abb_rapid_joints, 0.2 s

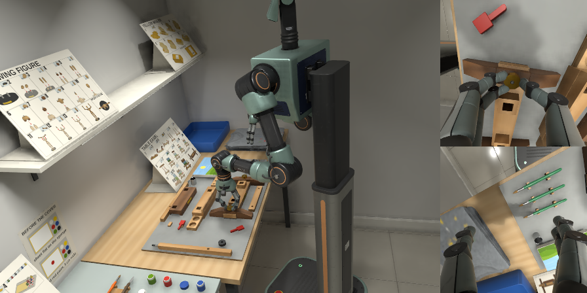R joints 5 0 107 0 -112 -90, 433 -238 162, 0 0 -100, 0 100 0, 126, tips 0 -75 146, 12 74 147, -12 74 147. L joints -29 6 118 5 -89 -149, 260 258 62, 0 0 -100, 88 47 0, 16, tips 0 17 145, 12 -18 147, -12 -14 145. Torso joints 874. Base. Camera -673 1231 992, 63 -66 -42, -76 -63 -15
T_ROB_R: MoveAbsJ [5.1,0.0,106.9,-0.1,-112.0,-90.0], vmax, fine, tool0;
T_ROB_R: g_MoveTo 126.1;
T_ROB_R: Set_thumb [0.0,-74.9,145.6];
T_ROB_R: Set_index [11.5,73.6,146.7];
T_ROB_R: Set_middle [-11.5,73.6,146.7];
T_ROB_L: MoveAbsJ [-28.6,6.0,118.3,5.3,-89.5,-148.9], vmax, fine, tool0;
T_ROB_L: g_MoveTo 15.6;
T_ROB_L: Set_thumb [0.0,17.0,145.0];
T_ROB_L: Set_index [11.5,-18.0,146.7];
T_ROB_L: Set_middle [-11.5,-13.5,145.5];
Set_torso [873.8];
Set_base [0.0,0.0,0.0];

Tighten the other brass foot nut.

T_ROB_R: MoveAbsJ [5.0,0.0,106.9,-0.1,-112.0,-90.1], vmax, fine, tool0;
T_ROB_L: MoveAbsJ [-28.5,5.6,118.3,4.5,-89.8,-150.5], vmax, fine, tool0;
T_ROB_L: g_MoveTo 0.7;
T_ROB_L: Set_thumb [0.0,-4.6,134.8];
T_ROB_L: Set_index [11.5,5.0,136.7];
T_ROB_L: Set_middle [-11.5,-1.8,140.5];
Set_base [0.1,-0.1,0.0];
